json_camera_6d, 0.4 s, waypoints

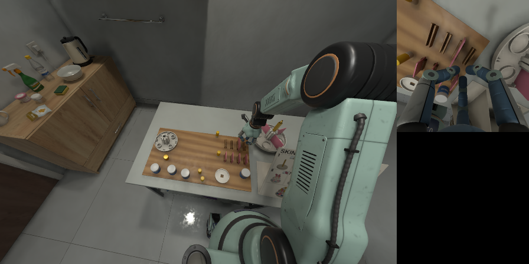R 279 47 774, 1 56 83, 99 12 -8, 14, tips 0 -15 146, 13 7 146, -13 8 146. Base. Camera 1559, 0 -56 -83
{"arm": {"position": [0.279, 0.047, 0.774], "rotation": [0.143, -0.823, 0.549, 0.990, 0.116, -0.084], "gripper": 0.014, "thumb": [0.000, -0.015, 0.146], "index": [0.013, 0.007, 0.146], "middle": [-0.013, 0.008, 0.146]}, "base": [0.000, 0.000, 0.000]}

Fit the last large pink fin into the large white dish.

{"arm": {"position": [0.258, 0.050, 0.785], "rotation": [0.153, -0.821, 0.550, 0.988, 0.126, -0.087], "gripper": 0.014, "thumb": [0.000, -0.015, 0.146], "index": [0.013, 0.007, 0.146], "middle": [-0.013, 0.008, 0.146]}, "base": [0.000, 0.000, 0.000]}
